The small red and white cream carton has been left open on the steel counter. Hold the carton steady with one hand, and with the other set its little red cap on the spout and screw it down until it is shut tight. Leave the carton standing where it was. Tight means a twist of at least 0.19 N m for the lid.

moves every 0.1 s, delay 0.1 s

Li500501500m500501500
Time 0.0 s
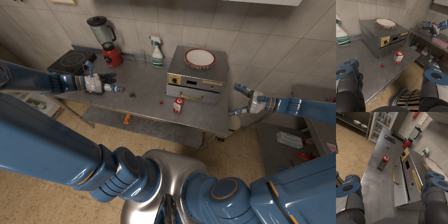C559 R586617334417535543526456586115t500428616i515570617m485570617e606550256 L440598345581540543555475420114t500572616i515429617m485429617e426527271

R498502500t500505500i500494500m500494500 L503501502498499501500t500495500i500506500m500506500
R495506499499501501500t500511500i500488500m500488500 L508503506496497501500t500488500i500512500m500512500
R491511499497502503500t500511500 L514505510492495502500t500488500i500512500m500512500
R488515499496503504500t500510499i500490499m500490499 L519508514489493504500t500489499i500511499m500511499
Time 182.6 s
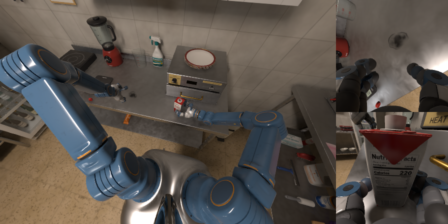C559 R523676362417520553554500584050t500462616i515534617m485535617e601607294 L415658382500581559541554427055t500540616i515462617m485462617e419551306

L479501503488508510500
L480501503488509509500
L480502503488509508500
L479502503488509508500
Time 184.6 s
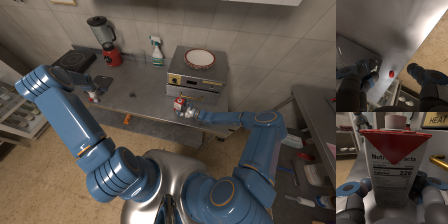C559 R523676362417520553554500584050t500462616i515534617m484535617e601607294 L366665383475591533518538409055t500540616i515462617m485462617e407570310

L441516504510488505500
L445516510509490504500
Ri500494499m500493499 L459513514506494503500
L475509516
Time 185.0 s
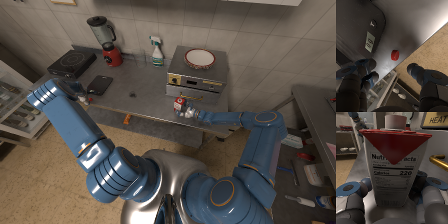C559 R523676362417520553554500584050t500462616i515534617m484535617e601607294 L341672385463584539529551419055t500540616i515462617m485462617e401589311

L483506518
L487505513
L493503505
hold
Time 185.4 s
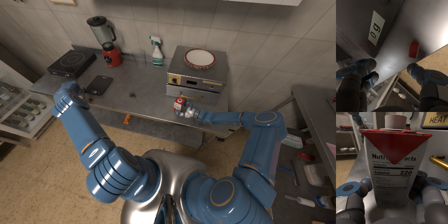C559 R523676362417520553554500584050t500462616i515535617m485535617e601607293 L335675391462584540529552419055t500540616i515462617m485462617e401603312

hold
hold
hold
L501500497
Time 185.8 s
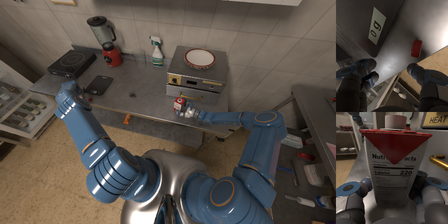C559 R523676362417520553554500584050t500462616i515535617m485535617e601607294 L334675391462583540529552420055t500540616i515462617m485462617e401605313

L504499493
L507497490500500499500
L511497488
L514498490500499498500
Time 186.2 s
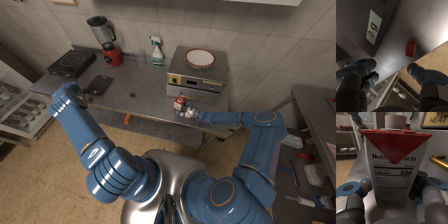C559 R523676362417520553554500584050t500462616i515535617m485535617e601607294 L336675389463584540529552420055t500540616i515462617m485462617e400598311

L517498495
L517499502
L515499507500500499500
L511499509500500498500
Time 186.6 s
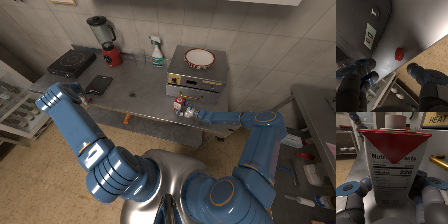C559 R523676362417520553554500584050t500462616i515535617m485535617e601607294 L343674387464584540531551420055t500540616i515462617m485462617e401588311

L506500507
L503500504
hold
hold
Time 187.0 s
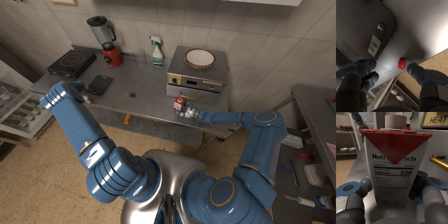C559 R523676362417520553554500584050t500462616i516535617m485535617e601607294 L346674390465585540532551420055t500540616i515462617m485462617e403589313

hold
L498500502
L497499504
L497499506
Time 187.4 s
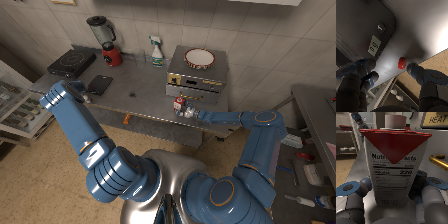C559 R523676362417520553554500584050t500462616i515535617m485535617e601607294 L346674390465585540532551420055t500540616i515462617m485462617e403589313

L497499507
L496499508
L496500507
L497499507
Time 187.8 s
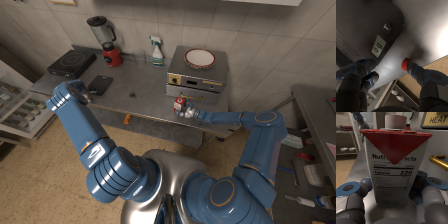C559 R523676362417520553554500584050t500462616i516535617m485535617e601607294 L344674393465585540532551420055t500540616i515462617m485462617e403594314

L498499506
L499499503
L499499501
hold
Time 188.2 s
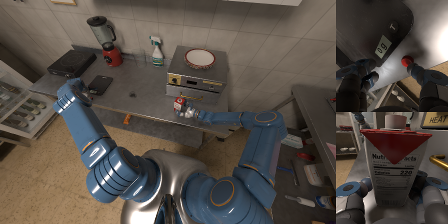C559 R523676362417520553554500584050t500462616i516535617m485535617e601607294 L343673395465585540532551420055t500540616i515462617m485462617e404599315

hold
L500499500t500497500i500502500m500503500
L499498501t500492500i500508500m500508500
L499498501t500488500i500512500m500512500
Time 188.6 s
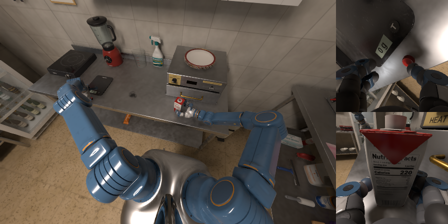C559 R523676362417520553554500584050t500462616i516535617m485535617e601607294 L343673396465585540532551420054t500539616i515462617m485463617e404599315

L499500501t500488500i500512500m500512500
L498500502t500498500i500501500m500502500
L499501502t500495499i500504499m500504499
L499502501t500497500i500504500m500503500
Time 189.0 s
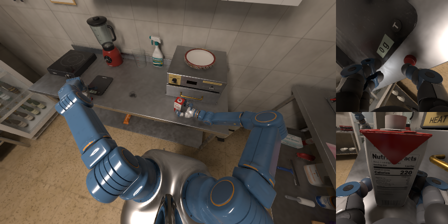C559 R523676362417520553554500584050t500462616i516535617m485535617e601607294 L342673396465585540532551420033t500529616i515472617m485473618e404601316

L499502501t500496499i500503499m500503499
L499502501t500499500i500501500m500501500
L499502501t500499500i500501500m500501500
L500502500t500496498i500503499m500504499
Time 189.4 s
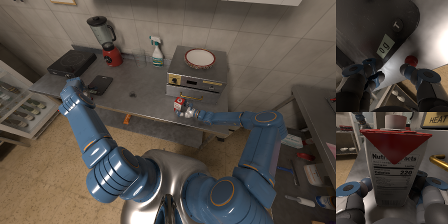C559 R523676362417520553554500584050t500462616i516535617m485535617e601607294 L342674397465585540532551420029t500526615i515474617m485475617e405604316

L500503500t500499500i501500500m501500500
L499502500t500497499i500502499m500503499
L500503500t500501501i500500501m500500501
L500502500t500499500i500501500m500501500
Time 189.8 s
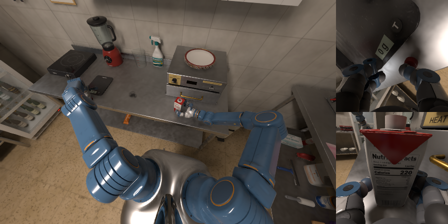C559 R523676362417520553554500584050t500462616i516535617m485535617e601607294 L342675397465585540532551420026t500524615i515475617m485476617e405606316

L500502499t500497499i500503499m500503499
Lt500501500i500500501m500499500
L500500500t500502501i500500501
Li500499501m500498501
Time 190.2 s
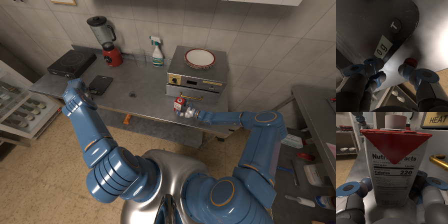C559 R523676362417520553554500584050t500462616i516535617m485535617e601607294 L342676397465585540532551420023t500523615i515477616m485478617e405607316

hold
hold
L500501499t500502501
L500502499
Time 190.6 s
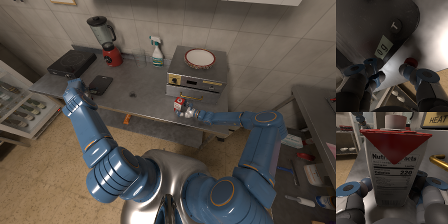C559 R523676362417520553554500584050t500462616i516535617m485535617e601607294 L342676397465585540532551420026t500524615i515476618m485476617e405607316

Ri499493498m498492497
L500502500t500503501
L502502500
L504502499t500504501
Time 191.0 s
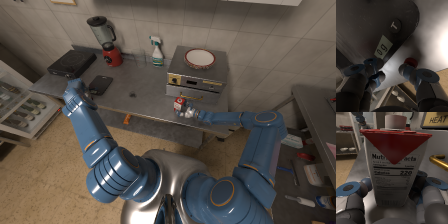C559 R523676362417520553554500584050t500462616i515534617m485535617e601607294 L342676397465585540532551420025t500524615i515476618m485476617e405607316

L507502499
L509502499
L511502498t500505502
L512502497
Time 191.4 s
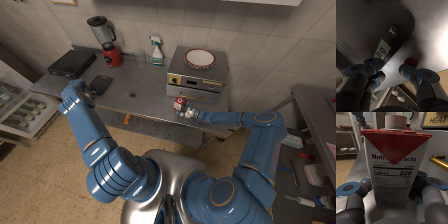C559 R523676362417520553554500584050t500462616i515534617m484534616e601607294 L345676397465585540531551420026t500524615i515476618m485476617e405600316

Rm499493499 L513502497
L513502498t500505502e501486499
L512503498t500505502
L510503497
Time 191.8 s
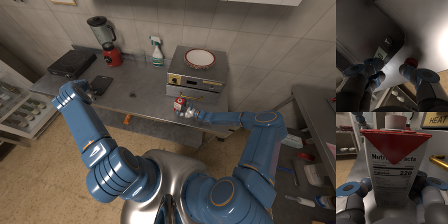C559 R523676362417520553554500584050t500462616i515534617m484535617e601607294 L349676396465585540531551420026t500525615i515476618m485476617e405594316

L507503498
Lt500506502
hold
L501503500
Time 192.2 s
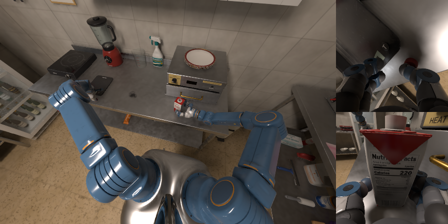C559 R523676362417520553554500584050t500462616i515534617m484535617e600607294 L352676395465585540532551420026t500525616i515476618m485476617e406591317

L502503500
L506503499t500506502
L511503498
R500500500 L516503497
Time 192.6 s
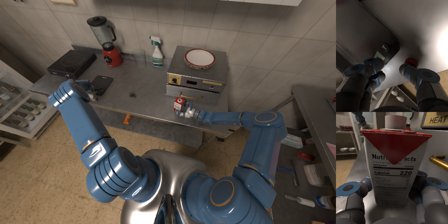C559 R523676362417520553554500584050t500462616i515534617m484535617e601607294 L353676395465585540532551420026t500525616i515476618m485476617e406590317

L521503496
L524503496
L524503497
L524503497
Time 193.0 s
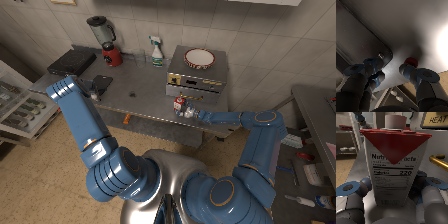C559 R523676362417520553554500584050t500462616i515534617m484535617e601607294 L362676394465585540531551420027t500525616i515476618m485476617e413581320

L524503497t500506503
L524503498
L524503498
L525504498t500507502
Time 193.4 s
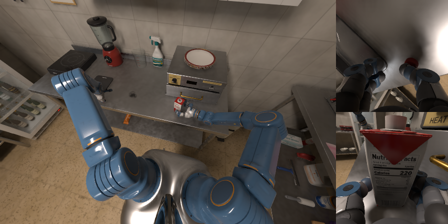C559 R523676362417520553554500584050t500462616i515534617m484535617e601607294 L372676393465584540531551420026t500525616i515476618m485476617e421576323

L525504499
L524503499
L524503499
L524503499
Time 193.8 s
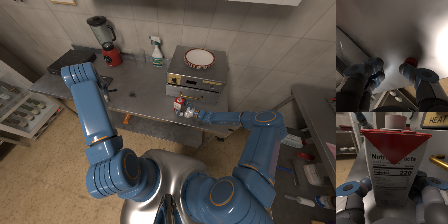C559 R523676362417520553554500584050t500462616i515534617m484535617e601607294 L380676392465585540532551420027t500525616i515476618m485476617e427573325

L525504499
L525504500t500507501
L524503500
L519503500
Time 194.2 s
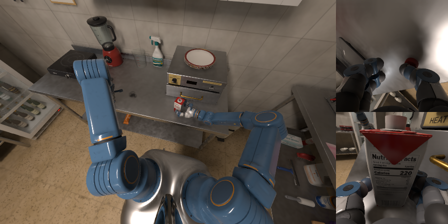C559 R523676362417520553554500584050t500462616i515534617m484535617e601607294 L390676392465585540531551420027t500525616i515476618m485476617e437571328

Rm500493498 L514503500
L508503500t500506502
hold
L501502500
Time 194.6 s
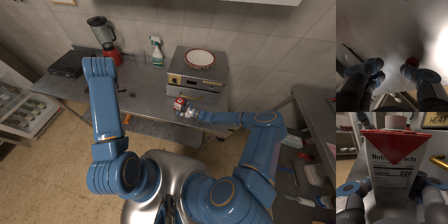C559 R523676362417520553554500584050t500462616i515534617m485535617e600607294 L396676392465585540532551420028t500527616i515476618m485476617e442570329

L501499500t500505502
L501496500
L500493500t500507501i500497500m500497500
L500492500501497498500t500510500i500492500m500492500
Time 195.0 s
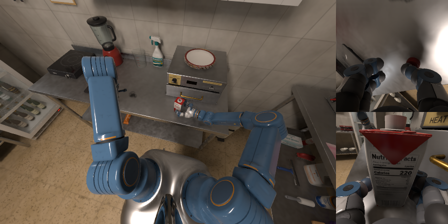C559 R523676362417520553554500584050t500462616i515534617m485535617e601607294 L396675392465585540532551420031t500529617i515476618m485476617e443569329

L500492500502492495500t500504499
L500493499504484490500t500501499
L501494499505477486500t500498499
L500495499505473484500
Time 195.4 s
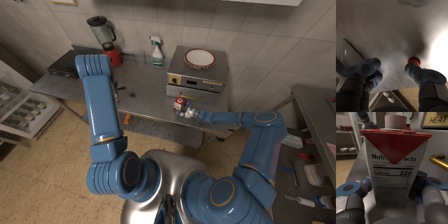C559 R523676362417520553554500584050t500462616i515534617m485535617e601607293 L396671392468587538551549429043t500535617i515469618m485469617e438566326

L501496499505472484500
L501495499505472484500
L501496498504472485500
L501496498503472486500
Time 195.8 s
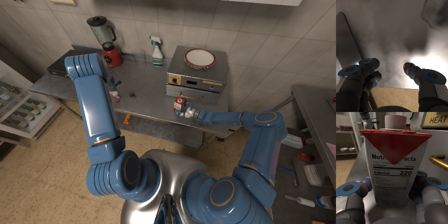C559 R523676362417520553554500584050t500462616i515534617m485535617e601607293 L397670391474591532582539457043t500534616i515468618m485468617e435565325

L502496498502472486500e494500498
L502496498502472487500
L502497497502471487500
L502498497501471488500
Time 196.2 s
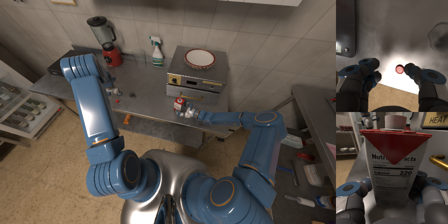C559 R523676362417520553554500584050t500462616i515534617m485535617e601607294 L398668391481595526598520498043t500534616i515468618m485468617e433565324

L502497497500471488500
L503498497499470489500
L503499497499471490500
L503499497499477492500
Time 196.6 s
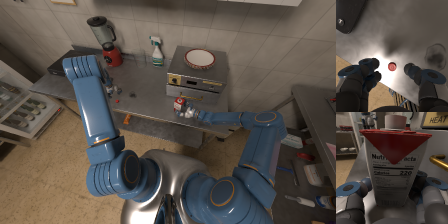C559 R523676362417520553554500584050t500462616i515534617m485535617e601607294 L398667389488597519591503542043t500534616i515468618m485468617e434567325

L501499498499483494500
L500499499500491497500
hold
hold
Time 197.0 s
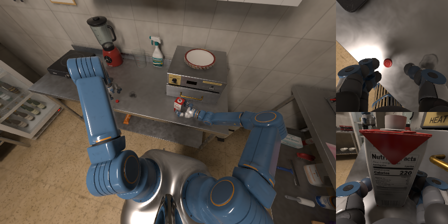C559 R523676362417520553554500584050t500462616i515534617m485535617e601607294 L399667389493598516576495565043t500534616i515468618m485468617e434568326

hold
L501504497497500499500
L502510495494500497500
L501517495491500496500
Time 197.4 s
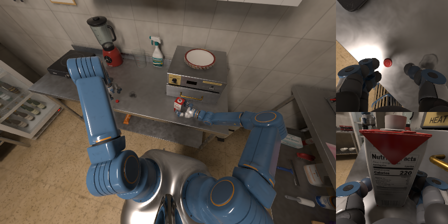C559 R523676362417520553554500584050t500462616i515534617m485535617e601607294 L400668388494599513576496565043t500534616i515468618m485468617e434570327

L501521497489500495500
L501521498492500496500
L501519499496500498500
L500515499
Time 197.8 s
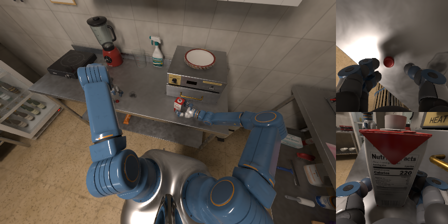C559 R523676362417520553554500584050t500462616i515534617m485535617e601607293 L400677387500600500576500565043t500534616i515468618m485468617e433582330

L500512499
L500507500
L500505500
hold
